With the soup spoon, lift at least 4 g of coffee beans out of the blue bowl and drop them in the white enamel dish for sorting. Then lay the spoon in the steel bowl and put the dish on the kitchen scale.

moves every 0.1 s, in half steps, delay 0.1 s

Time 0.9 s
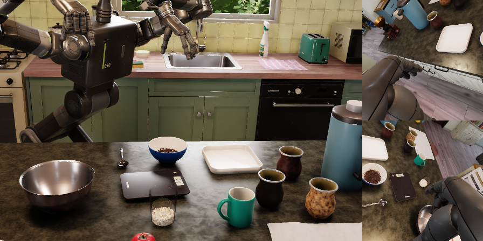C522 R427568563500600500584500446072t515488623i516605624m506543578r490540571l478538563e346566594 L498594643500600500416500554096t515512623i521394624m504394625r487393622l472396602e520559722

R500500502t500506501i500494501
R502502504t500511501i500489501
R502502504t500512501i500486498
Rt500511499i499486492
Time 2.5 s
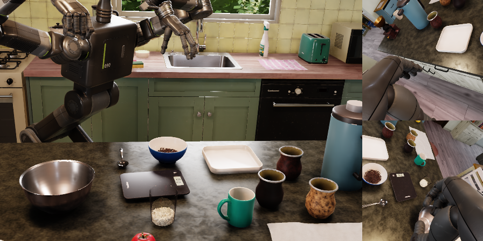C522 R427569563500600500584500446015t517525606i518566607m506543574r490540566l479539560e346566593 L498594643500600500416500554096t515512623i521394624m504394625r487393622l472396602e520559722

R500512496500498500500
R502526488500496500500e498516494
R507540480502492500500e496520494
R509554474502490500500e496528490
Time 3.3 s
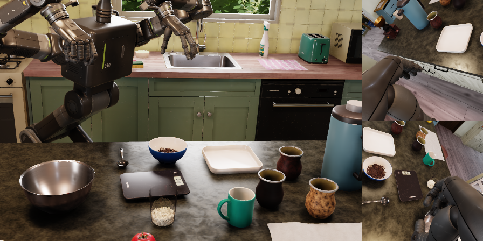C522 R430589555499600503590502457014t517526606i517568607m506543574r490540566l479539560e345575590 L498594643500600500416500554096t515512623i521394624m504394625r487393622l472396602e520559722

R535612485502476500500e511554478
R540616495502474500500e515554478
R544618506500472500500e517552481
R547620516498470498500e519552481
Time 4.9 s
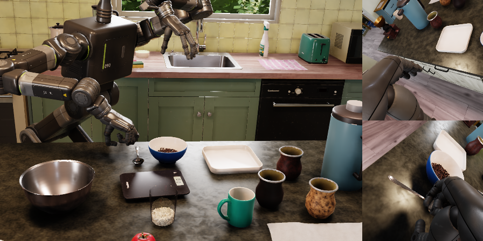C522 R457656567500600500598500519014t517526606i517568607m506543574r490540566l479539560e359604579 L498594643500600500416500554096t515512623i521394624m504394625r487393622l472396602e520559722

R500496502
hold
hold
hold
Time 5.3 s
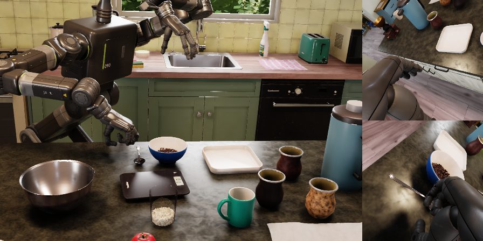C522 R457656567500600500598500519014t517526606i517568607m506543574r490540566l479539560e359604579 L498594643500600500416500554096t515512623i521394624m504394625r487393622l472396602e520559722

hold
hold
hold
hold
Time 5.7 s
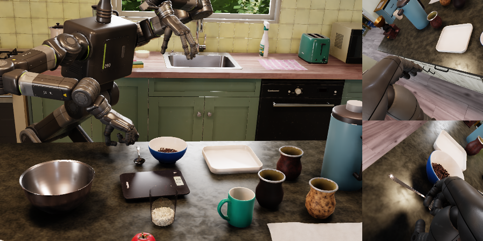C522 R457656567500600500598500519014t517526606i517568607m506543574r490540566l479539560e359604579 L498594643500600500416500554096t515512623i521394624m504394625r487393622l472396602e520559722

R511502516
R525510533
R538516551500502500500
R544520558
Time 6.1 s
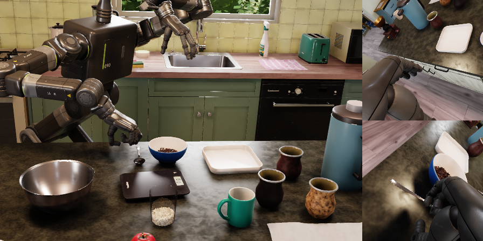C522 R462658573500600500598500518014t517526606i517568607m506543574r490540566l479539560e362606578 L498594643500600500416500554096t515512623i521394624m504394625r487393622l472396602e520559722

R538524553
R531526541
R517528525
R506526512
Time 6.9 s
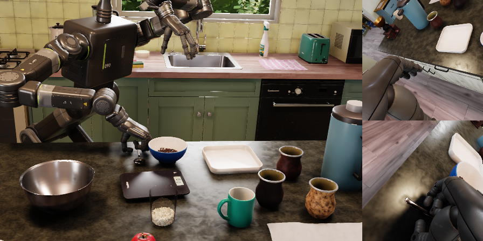C522 R468668581500600500598500518014t517526606i517567607m506543574r490540566l479539560e368613577 L498594643500600500416500554096t515512623i521394624m504394625r487393622l472396602e520559722

Rt500500501i500500501
hold
R498502502t501502501i500498502
R494498500498494500500t500504499i500497499r500500499
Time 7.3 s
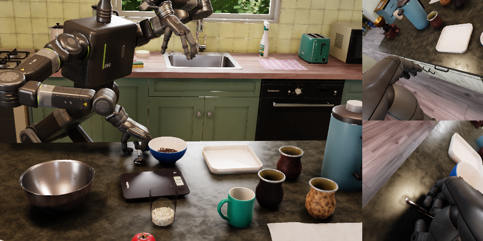C522 R468668581500600500598500518014t517526606i517567607m506543574r490540566l479539560e368613577 L498594643500600500416500554096t515512623i521394624m504394625r487393622l472396602e520559721

R490494496498486500500t501512496i502489496m500500497r500500497l500500498
R484492489500478500500t502519491i503483491l500500497
R482490485500472500500t502517493i503485493m500500497r500500497l501500497
R485492479500466500500t500493503i499506504m500500502r500500502l500500501
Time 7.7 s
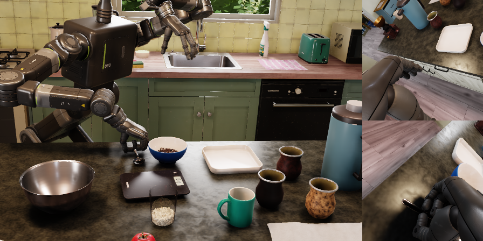C522 R466667579500600500595500531000t518537604i519558604m506543571r490540563l479539557e367612577 L498594642500600500416500554096t515512623i521394624m504394625r487393622l472396602e520559721

R487494478500466500500t499491503i498508505r500500502
R493494476500468500500t499490503i497510506
R497492474500470500500t499496501i499503501m500500501r500500501l500500501
R501492476500476500500
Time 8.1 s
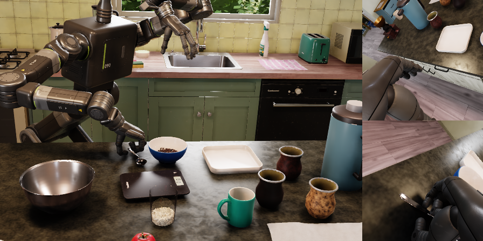C522 R464667574500600500586500550011t517528607i517566609m506543574r490540565l479539559e369613577 L498594643500600500416500554096t515512623i521394624m504394625r487393622l472396602e520559722

R503494480500482500500t500502500e522502495
R502496490498490500500
hold
Ri500499500
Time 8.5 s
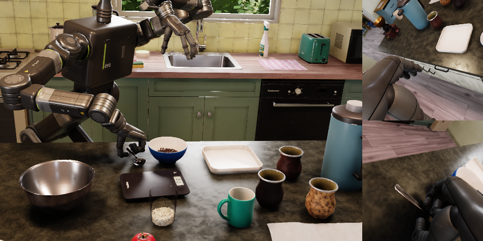C522 R465666570500600500580500560009t517530607i517565608m506543574r490540566l479539559e374614576 L498594643500600500416500554096t515512623i521394624m504394625r487393622l472396602e520559722

R498498504500500500500
R500498502500502500500
R504496500500512500500
R506496500500522500500
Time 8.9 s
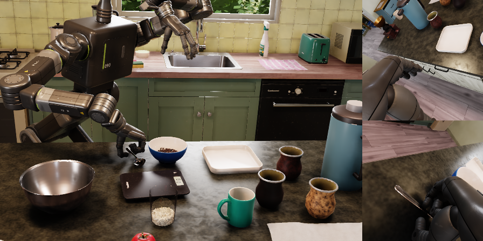C522 R465666570500600500582500557009t517530607i517564608m506543574r490540566l479539559e373614576 L498594643500600500416500554096t515512623i521394624m504394625r487393622l472396602e520559722

R508498500500526500500
R506500500500524500500
R504498502500516500500
hold
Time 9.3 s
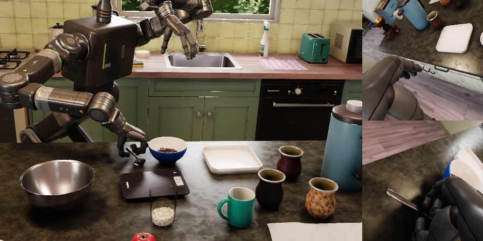C522 R466666570500600500590500543009t517530607i517564608m506543574r490540566l479539559e371613576 L498594643500600500416500554096t515512623i521394624m504394625r487393622l472396602e520559722

hold
hold
Rt501504500i501495500
R500496502
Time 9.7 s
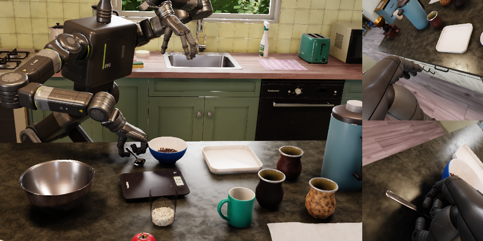C522 R466666570500600500590500543008t517531607i518563608m506543574r490540566l479539559e371613576 L498594643500600500416500554096t515512623i521394624m504394625r487393622l472396602e520559722

Ri500495500
Rt500502500i501495500
R500496502i501495500
Rt500502499i501494499
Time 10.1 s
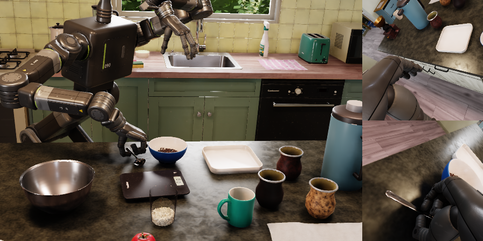C522 R466666570500600500590500543000t518535607i519557608m506543574r490540566l479539559e371613576 L498594643500600500416500554096t515512623i521394624m504394625r487393622l472396602e520559722

Rt499503499i500494499
Rt500503500
Rt500498500i499500500
Rt500501498i500498498r500501499
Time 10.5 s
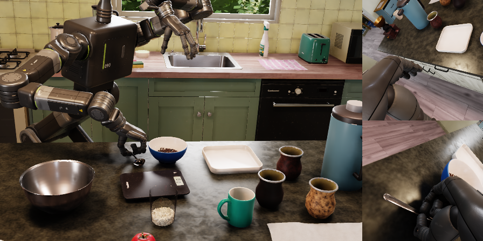C522 R466666570500600500590500543000t518536607i519553608m506543574r490540566l479539559e371613576 L498594643500600500416500554096t515512623i521394624m504394625r487393622l472396602e520559722

Rt501502498i501497498m500500498r500501498l501501498
Rt501504498i501496498m500500497r500500497
R500496502m500500497r500500497l501500497
R498488502t500505498i500496498m500500497r500500497l500500498
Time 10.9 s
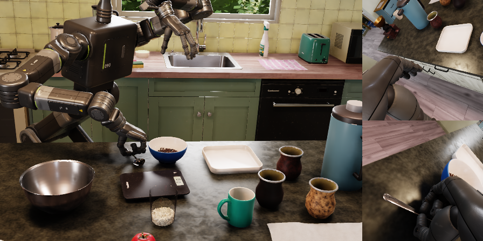C522 R466666570500600500590500543000t518536606i520552607m506543571r490540563l479539557e371613576 L498594643500600500416500554096t515512623i521394624m504394625r487393622l472396602e520559722

R496478500t500506498i500495498m500500497r500500497l500500498
R494468500t500507497i501494498m500500497r500500497l500500498
R494460500t500508496i501494497m500500497r500500497l500501498
R494448500t501509495i502493496m500500497l500501498
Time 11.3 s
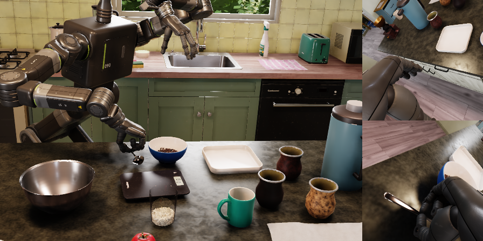C522 R465662570500600500590500543000t518536607i519551608m506543568r490540560l479539555e371612576 L498594643500600500416500554096t515512623i521394624m504394625r487393622l472396602e520559722

R494436500500502500500t501507496i501495497m500500497r500501498l500501498
R500430502500504500500t500505497i499497498m500501498l500501498
R508428504500508500500r500501499
R516430507502512500500i500497499r499502499
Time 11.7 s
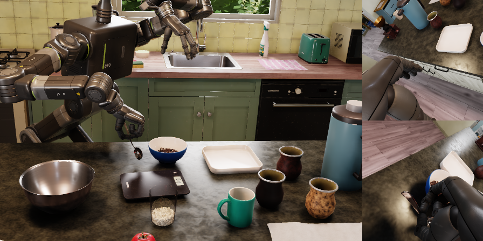C522 R465647569500600500592500540000t517537606i519551607m506544564r490541558l478541552e370609575 L498594643500600500416500554096t515512623i521394624m504394625r487393622l472396602e520559722

R524432511504516500500
R535442515504524500500t501503499i501497499
R545450518504532500500t500505498i500496498m500501499
R547458518506534500500t501506497i501495497r500500499
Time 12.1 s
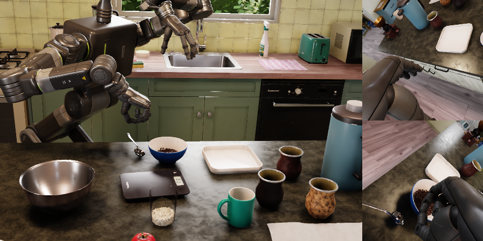C522 R472635572501600503597499524000t518539606i520549607m506545564r490543557l478541552e376608574 L498594643500600500416500554096t515512623i521394624m504394625r487393622l472396602e520559722

R530474511504522500500t501507497
R510490506t501508496i501494496m500500499l500501499
Rr500501499
Rt501504498i498497498m500501498r500501498l500501498
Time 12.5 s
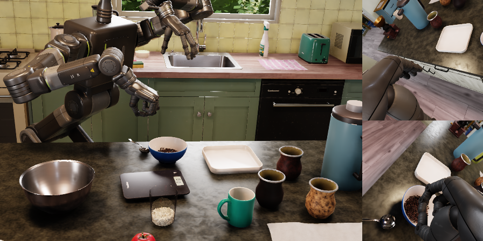C522 R476632573501600505599499515000t517539606i520550607m506545563r490543556l478542551e380608573 L498594643500600500416500554096t515512623i521394624m504394625r487393622l472396602e520559721

Rt501502500i499499499m500500501r500501500l501500500
Ri500498499r500499502l500499501
R496504510498494500500t501500500i500501500r500499502l501498503
R491512520498486500500t500493500i499509500m500499506r500497504
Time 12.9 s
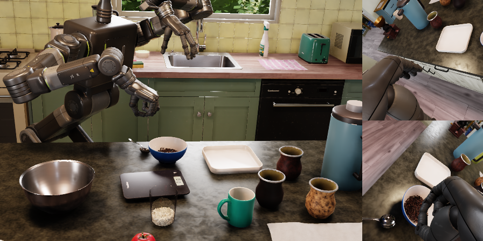C522 R476633573501600504599499516000t517539606i519551608m506545564r490542557l478541552e379608573 L498594643500600500416500554096t515512623i521394624m504394625r487393622l472396602e520559722

R487520532498476500500t500489501i498515500m500499509r500499504l501498506
R483526541496470500500t500489500i498514500m500499505r500499504l500499506
R480534545496466500500t500493500m500500502
R478540547496466500500t500498500m500500502r500500502l500500502
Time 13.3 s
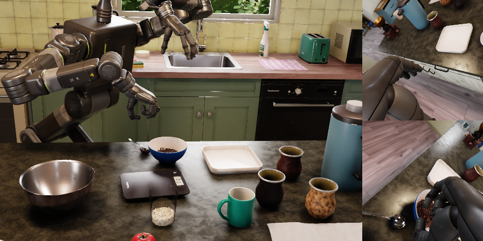C522 R473638581500600502594499535012t517528606i517566608m506544571r490541562l478539558e377609574 L498594643500600500416500554096t515512623i521394624m504394625r487393622l472396602e520559722

R480550545496470500500m500500504r500500502l501500501
R483558541496476500500r500500502l501500501
R485564534498486500500r500500502
R487568528500492500500r500500502
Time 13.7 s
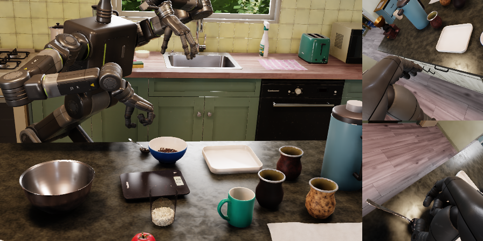C522 R469651589500600500586500551013t517528607i517567608m507544574r490541564l479539559e374612575 L498594643500600500416500554096t515512623i521394624m504394625r487393622l472396602e520559722

R491558522
R493542516
R496522510
hold
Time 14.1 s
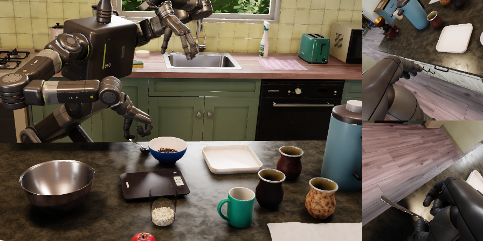C522 R468660592500600500585500552013t517528607i517567608m507544574r490541565l479539559e372614576 L498594643500600500416500554096t515512623i521394624m504394625r487393622l472396602e520559722

hold
hold
R502512502t500501500i500499500
R502526500t501504499i501496499m500500499r500500499l500500499
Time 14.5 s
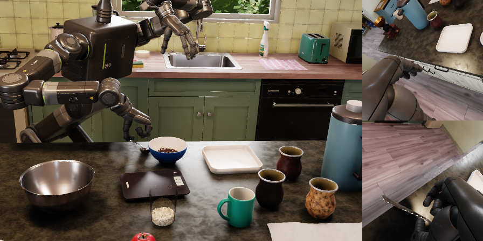C522 R468661592500600500585500552013t517528607i517567608m507544574r490541565l479539559e372614576 L498594643500600500416500554096t515512623i521394624m504394625r487393622l472396602e520559722

R502532500t500502499i500498499m499500500r500500501l500499500
R502524500t501504498i501496498m500500498r500500499l500500499
R500520502t500499501i500501501m500500501r500500501l500500501
R500518502t500498501m500500501
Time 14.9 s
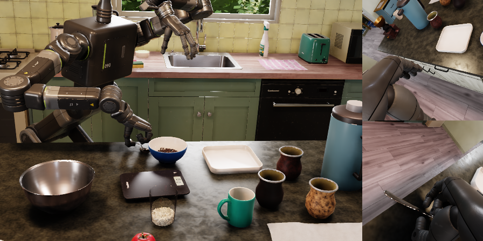C522 R468668591500600500585500552007t518531605i518564607m506544573r490541565l479539559e372616576 L498594643500600500416500554096t515512623i521394624m504394625r487393622l472396602e520559722

R500510502
R498506502
hold
Rt500498501i499502502
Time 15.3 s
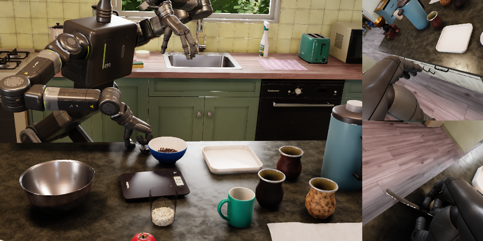C522 R468668591501600500585499552008t518530605i518564607m506544574r490541566l478539560e372617577 L498594643500600500416500554096t515512623i521394624m504394625r487393622l472396602e520559721

Rt499501501i499499501
R498496502t500503501i500497501
R498486502t500504501
R500484502i500496501
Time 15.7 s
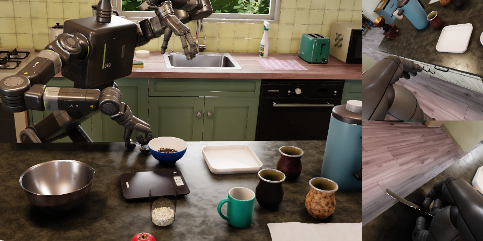C522 R468668591500600500585500552006t517532606i518562607m506544574r490541566l478539560e372617576 L498594643500600500416500554096t515512623i521394624m504394625r487393622l472396602e520559721

Rt500503500i500495500
Ri501495500
Rt500502500i501495500
Rt500502500i501495500
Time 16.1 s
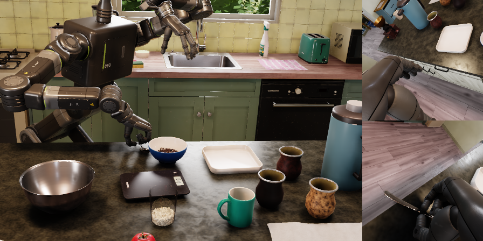C522 R468666591500600500585500552000t518535607i519556608m506544574r490541566l478539560e372616576 L498594643500600500416500554096t515512623i521394624m504394625r487393622l472396602e520559722

Rt500502500i500495500
Rt500503500
Rt500500499i500498499m500500499
Rt500503497i501496497m500500497r500500498l501500498
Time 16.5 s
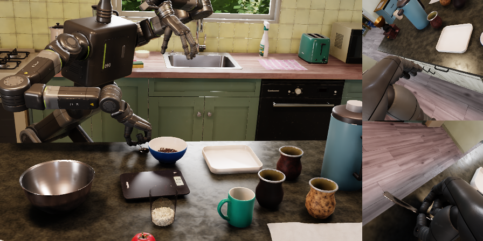C522 R468666591500600500585500552000t518537607i519553609m506543574r490541566l478539560e372616576 L498594643500600500416500554096t515512623i521394624m504394625r487393622l472396602e520559722

Rt501506496i502493495r500500497l501500497
Rt501504497i501496497m500500497
R498492502t500502499i500498499m500500497r500500497l500500497
R498484502m500500497r500500497
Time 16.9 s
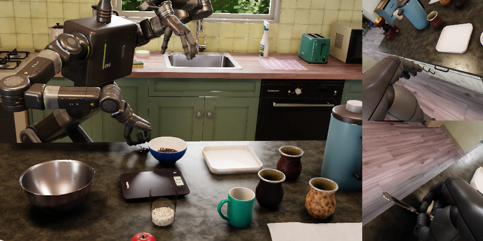C522 R468666591500600500585500552000t518537605i520552607m506544570r490540563l479539557e372616576 L498594643500600500416500554096t515512623i521394624m504394625r487393622l472396602e520559721

R500478502t500503499i500497499m500500497l500501498
R500478502t500504499r500501498
R500478502i501496498l500501499
R500478502t501505498m500500499r500501498l500501499
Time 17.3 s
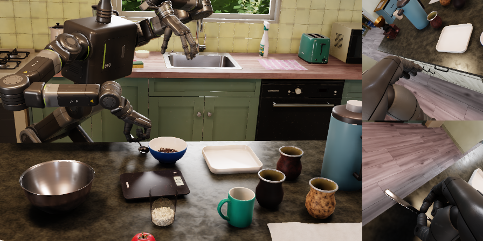C522 R468662591500600500585500552000t517537606i519552608m506544567r490541560l479540555e372615576 L498594643500600500416500554096t515512623i521394624m504394625r487393622l472396602e520559722

R500484502i501495497m500501499
Rt501505497i501494497m500501498l500500499
hold
Rt501507496i501493496m500500498r500501498l500500498
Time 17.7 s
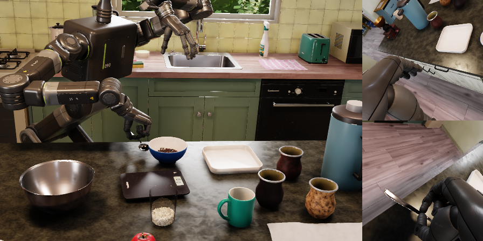C522 R468660591500600500585500552000t518537606i520552608m506545566r490542559l478541553e372615576 L498594643500600500416500554096t515512623i521394624m504394625r487393622l472396602e520559722

R500496504t500506497i500494497m500500498l500501498
R500482502500502500500t500503498i499497498m500500499r500501499l500500499e498488498
R498466500500506500500i500497498m500500502r500500501l501500501
R498456498502508500500
